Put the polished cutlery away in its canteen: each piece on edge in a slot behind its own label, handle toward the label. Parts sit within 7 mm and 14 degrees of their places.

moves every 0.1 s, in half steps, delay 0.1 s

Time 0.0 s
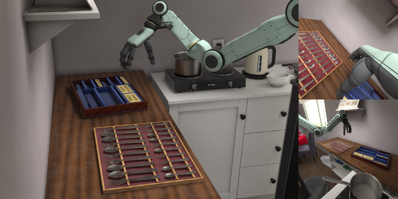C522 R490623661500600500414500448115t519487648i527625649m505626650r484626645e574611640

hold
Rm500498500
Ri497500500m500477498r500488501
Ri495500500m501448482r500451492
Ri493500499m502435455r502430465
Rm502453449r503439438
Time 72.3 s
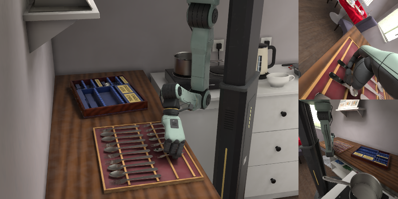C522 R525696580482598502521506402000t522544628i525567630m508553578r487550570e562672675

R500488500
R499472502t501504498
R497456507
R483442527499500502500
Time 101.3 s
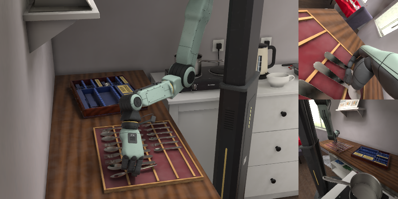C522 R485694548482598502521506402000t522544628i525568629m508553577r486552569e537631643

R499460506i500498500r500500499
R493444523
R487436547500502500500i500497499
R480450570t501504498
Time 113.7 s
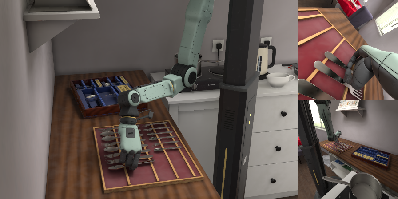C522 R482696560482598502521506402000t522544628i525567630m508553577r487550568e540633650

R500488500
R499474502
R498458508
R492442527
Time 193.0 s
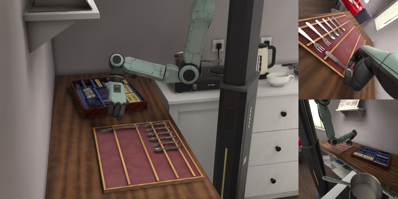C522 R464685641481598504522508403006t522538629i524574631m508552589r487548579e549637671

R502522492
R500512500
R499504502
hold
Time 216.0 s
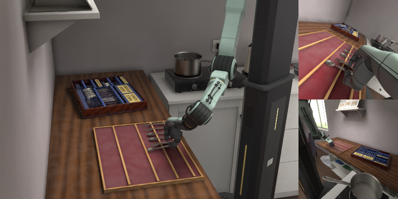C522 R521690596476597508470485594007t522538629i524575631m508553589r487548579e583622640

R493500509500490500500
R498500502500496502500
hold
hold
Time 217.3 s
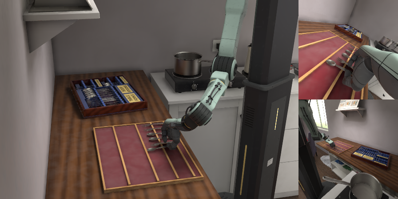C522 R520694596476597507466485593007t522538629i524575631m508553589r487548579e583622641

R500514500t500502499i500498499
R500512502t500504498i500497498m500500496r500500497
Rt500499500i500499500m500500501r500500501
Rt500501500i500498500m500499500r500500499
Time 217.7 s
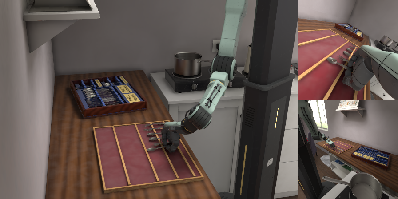C522 R520697597476597507466485593002t522541628i524572629m508553587r487548578e583622641

Rt500499501i500500501m500500502r500500502
Rt500503501i500497501m500500501
Rt500504501i500496501
Rt500505500i501495500
Rt500500499i500499499
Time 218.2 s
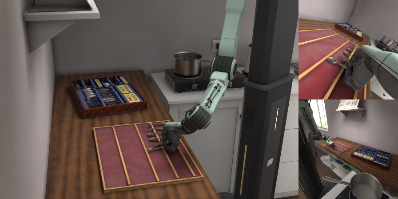C522 R520696596476597506466485593000t522542629i524570632m508552589r487548580e583622641

Rt501502498i501497498m500500498r500500498
Ri501497497m500500496r500500496
Rt500504498i500496498
Rm500500496r500500496
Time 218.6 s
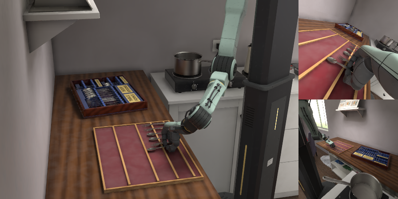C522 R520697597476597507466485593000t523543628i525569630m508552587r487549577e583622641

Rt500503499i500497499m500500496r500500497
Rm500500496r500500497
Rm500500496r500501497
Rm500500496r500501497
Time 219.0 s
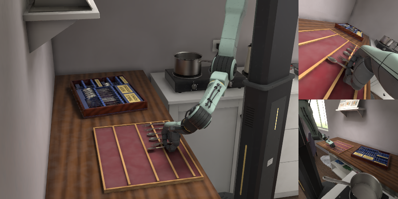C522 R520696597476597506466485593000t522543628i524569630m508552582r487549573e583622641

R500498500
R500494500m500501498r500501498
R502494500
R504494500500502500500
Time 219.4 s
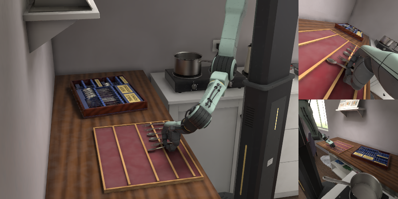C522 R520696597476597507466485593000t522543628i524569631m508553578r487550570e583622641

R508492503500506502500
R515494506500510502500
R523498508500512500500
R525500511500514500500
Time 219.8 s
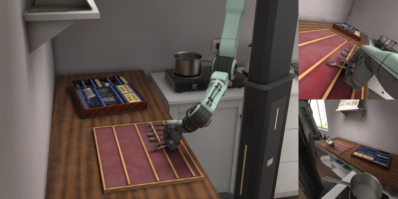C522 R523695597476597508471485595000t522544628i524569631m508553578r487550570e584622641

R521502510500514500500
R512508505
R504510500r500501499
R500506500t500501500i500499500r500500499
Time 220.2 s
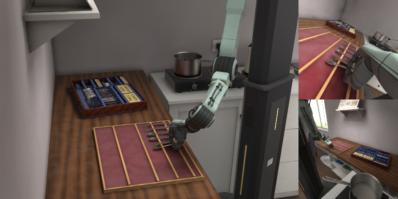C522 R527696599476597509478485596000t522544628i524569631m508553578r487550570e584622641

Rt500499500i500501500r500499500
Rr500499501
Rt500498500i500501500r500500501
Ri500502500
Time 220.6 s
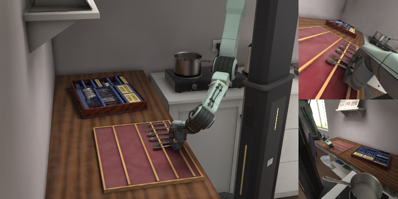C522 R527696599476597509478485596000t522543628i524570631m508553578r487550569e584622641

Rt500497500i499504500
Rt500497500i499505500
hold
Ri500501500
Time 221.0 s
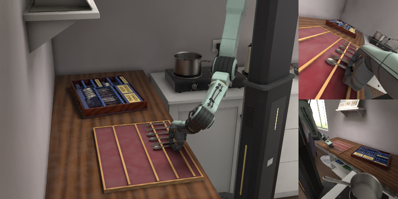C522 R527696599476597509478485596005t522540628i524574631m508553578r487550570e584622641

R500498500m500500502r500499502
R500486500t500499501m500499506r500499505
R500474500m500499508r500499506
R492472499i500501500m500500507r500499506
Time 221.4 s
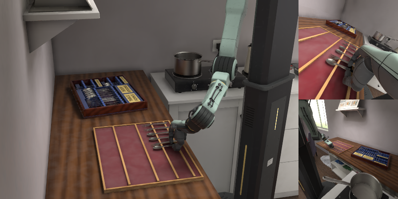C522 R527694599476597509478485596006t522538628i524575631m508552582r487549573e585623642

R484476496i500499500m500500506r500499505
R481486494i500499500m500500503
R483496494i500499500m500500502r500500502
R490502497
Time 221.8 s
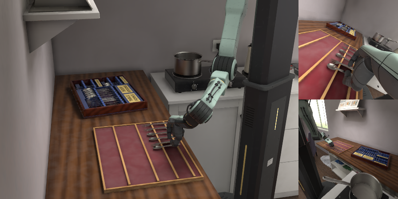C522 R523690598477597509478485596006t522538629i524574631m508552589r487548579e583622640

hold
hold
hold
hold
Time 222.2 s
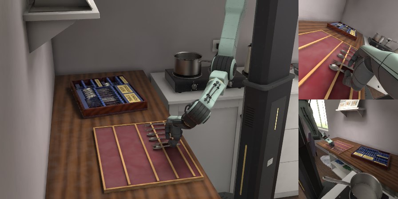C522 R523690598476597509478485596006t522538629i524574631m508552589r487548580e582622640

hold
hold
hold
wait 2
R500512498500494498500
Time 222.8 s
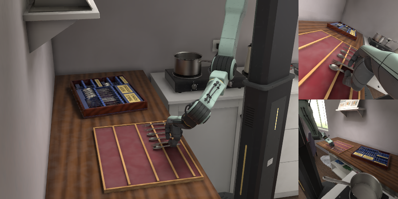C522 R523690598476597509478485596006t522538629i524574631m508552589r487548580e582622640

R500524498500488498500t500501500i500499500
R502526500500490500500t500501499i500498499
R502520500t500503499i500497499m500500497r500500497
R500516500t500502500i500498500m500500501r500500501
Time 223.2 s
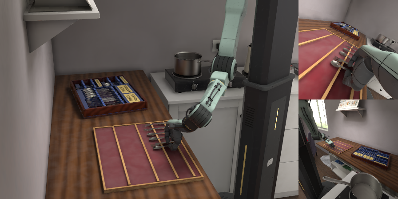C522 R523695598477597508472485595004t522539628i524573630m508552589r487548579e583622640

R500512500t500501500i500499500m500500501r500500499
Rt500499501r500500502
Rt500499500
Rt500502499i500497499m500500498r500500498
Rt500503499m500500496r500500496
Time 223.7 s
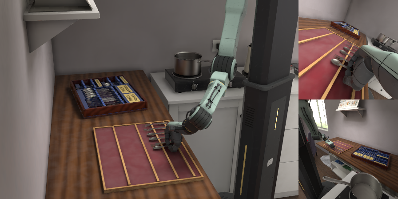C522 R523697598476597508472485595003t522540628i524572630m508552589r487548580e583622640

Ri500497499
Rt500502499i500498499m500500496r500500496
Rt500501500i500499500m500500496r500500497
Rm500500496r500501497
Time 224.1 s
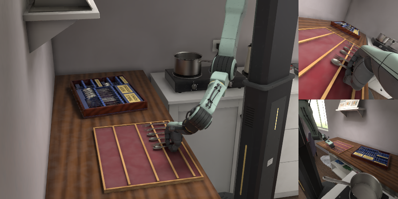C522 R523697598476597508472485595000t522543627i525569629m508552584r487548575e583622640

hold
Ri500499500
hold
Rm500500501
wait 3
R500498500t500501500
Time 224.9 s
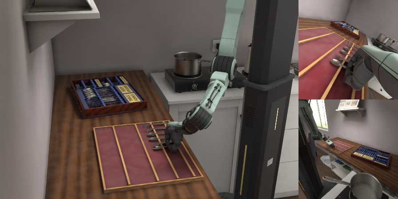C522 R523697598476597508472485595000t522543628i524569630m508552582r487549573e583622640

Ri500498500
R500498500
R500496500t500502500m500501499
hold
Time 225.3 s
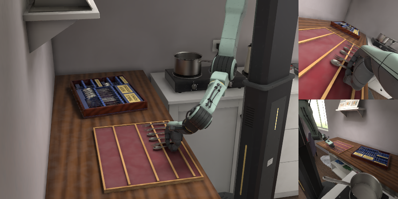C522 R523696598476597508472485595000t522543628i525568630m508552582r487549573e583622640

R500498500i500498499
R500498500t500502499
R500496502r500501499
R500496502i500497499m500500499
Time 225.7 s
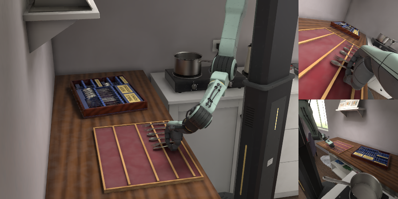C522 R523696598476597508472485595000t522544628i524568630m508553581r487550572e583622641

R500496500
R500494500
R500492500i501497498r500500499
R500490500500498500500
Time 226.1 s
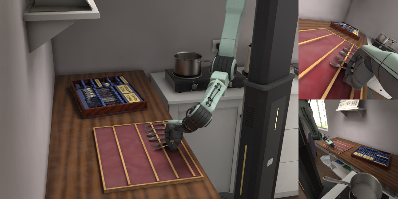C522 R523694598476597508472485595000t522544628i524568631m508553580r487550571e583622641

R496478498500492502500
R490462497497488506500
R485446510495488508500
R479436528495488506500
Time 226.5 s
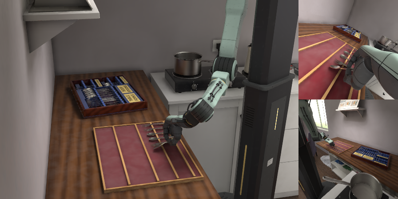C522 R521686598473596504465486593000t522544628i525568630m508553580r487550571e586625647

R470444553496492504500t500503500i500496498m500500499
R461464582496500504500m500500498r500500499
R461482600498508502500t501503500
R465494607500514500500r500501498
